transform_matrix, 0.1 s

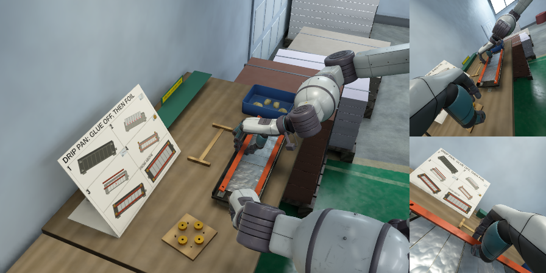R 715 135 78, 38 -1 -93, 93 -1 38, 12, tips 21 36 153, 30 69 155, 6 70 155. L 582 517 164, 10 -14 -99, -57 81 -17, 34, tips 21 -31 153, 30 -85 155, 6 -85 154. Base. Camera 425 1113 962, 31 -71 -64, -92 -40 0
right matrix: 0.013 0.925 0.379 0.715 1.000 -0.009 -0.012 0.135 -0.007 0.379 -0.925 0.078; gripper: 0.012; thumb: 0.021 0.036 0.153; index: 0.030 0.069 0.155; middle: 0.006 0.070 0.155
left matrix: -0.818 -0.567 0.098 0.582 -0.575 0.806 -0.141 0.517 0.001 -0.172 -0.985 0.164; gripper: 0.034; thumb: 0.021 -0.031 0.153; index: 0.030 -0.085 0.155; middle: 0.006 -0.085 0.154
base: 0.000 0.000 0.000

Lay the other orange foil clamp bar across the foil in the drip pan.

right matrix: 0.022 0.922 0.387 0.717 1.000 -0.016 -0.020 0.135 -0.013 0.388 -0.922 0.073; gripper: 0.000; thumb: 0.023 0.059 0.147; index: 0.029 0.054 0.150; middle: 0.007 0.062 0.151
left matrix: -0.818 -0.567 0.098 0.582 -0.575 0.805 -0.142 0.517 0.001 -0.173 -0.985 0.163; thumb: 0.022 -0.031 0.153
